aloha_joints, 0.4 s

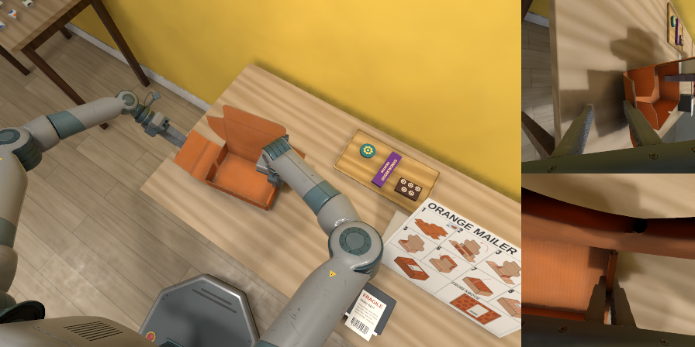R joints 86 21 -109 79 89 -70 59, 677 -117 43, 0 -1 -100, 0 -100 1, 9. L joints 71 46 -95 65 137 -60 -3, 680 254 45, 0 -73 -68, 0 -68 73, 57. Torso joints 746. Base. Camera 347 -247 1042, 32 19 -93, 42 -91 -4
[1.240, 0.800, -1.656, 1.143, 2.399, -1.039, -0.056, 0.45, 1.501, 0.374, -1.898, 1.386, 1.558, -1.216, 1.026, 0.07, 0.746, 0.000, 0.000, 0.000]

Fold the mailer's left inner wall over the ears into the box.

[1.211, 0.747, -1.638, 1.188, 2.465, -0.966, -0.050, 0.54, 1.500, 0.369, -1.895, 1.382, 1.562, -1.212, 1.023, 0.00, 0.745, 0.000, 0.000, 0.000]
